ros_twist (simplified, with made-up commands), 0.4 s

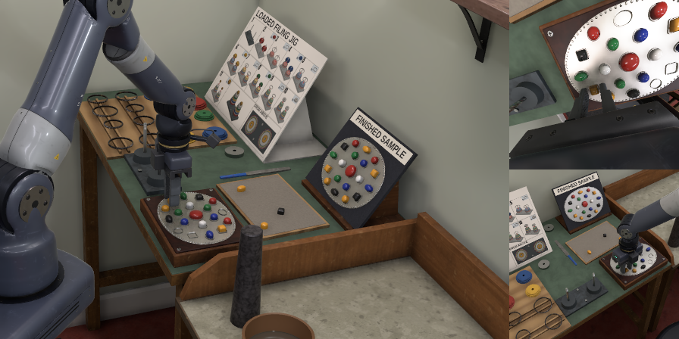R 475 -90 53, -1 0 -100, -69 -72 0, 24. Camera -942 -818 972, 83 32 -47, 39 -92 7

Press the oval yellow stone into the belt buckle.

twist: {linear: {x: 0.020, y: -0.011, z: 0.034}, angular: {x: 0.00, y: -0.01, z: 0.01}}
gripper: {position: 0.019}
